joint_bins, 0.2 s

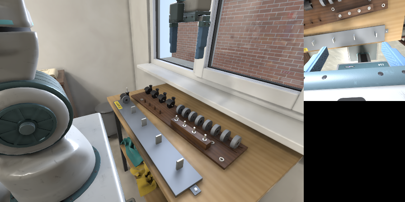R joints -12 1 0 113 0 66 12, 430 79 344, 0 0 -100, 0 -100 0, 110. Torso joints 485. Camera 161 -264 407, 37 80 -47, 90 -43 -3

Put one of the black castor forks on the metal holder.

128 128 128 127 128 130 128 255 119
